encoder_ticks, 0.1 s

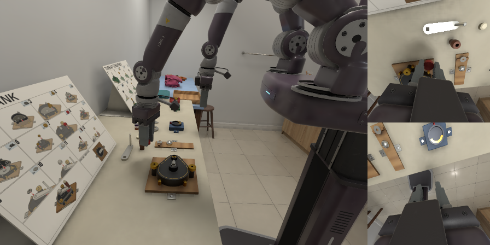R joints -10 17 40 106 0 17 0, 367 -134 156, 0 0 -100, 18 -98 0, 34. L joints -4 48 28 75 0 28 0, 508 156 88, 2 0 -100, -7 -100 0, 26. Torso joints 847. Base. Camera 273 661 387, 20 -90 -38, -97 -24 7
1932,2238,2508,3254,2052,2238,2044,34,2000,2590,2372,2899,2049,2364,2051,26,847,0,0,2048

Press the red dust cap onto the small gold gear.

1932,2238,2508,3254,2051,2238,2045,34,1992,2481,2435,3028,2049,2291,2057,1,847,0,0,2048
